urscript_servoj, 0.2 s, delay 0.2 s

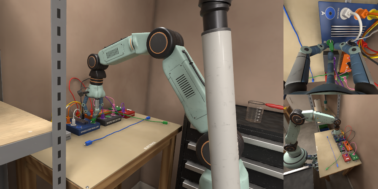R joints 3 19 79 1 64 26, 550 -26 75, 9 -1 -100, 87 -48 8, 22, tips 0 -19 147, 16 9 146, -16 9 147. Torso joints 127. Base. Camera -112 595 356, 53 -83 -19, -83 -55 8
servoj([0.0491, 0.3331, 1.3870, 0.0101, 1.1207, 0.4489])
rq_move(216)
set_thumb([0.000, -0.019, 0.147])
set_index([0.016, 0.009, 0.146])
set_middle([-0.016, 0.009, 0.147])
set_torso([0.127])
set_base([0.000, 0.000, 0.0000])

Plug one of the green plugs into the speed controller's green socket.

servoj([0.1100, 0.4425, 1.1315, 0.1163, 1.4215, 0.6645])
rq_move(215)
set_index([0.017, 0.009, 0.147])
set_base([0.000, 0.000, -0.0002])
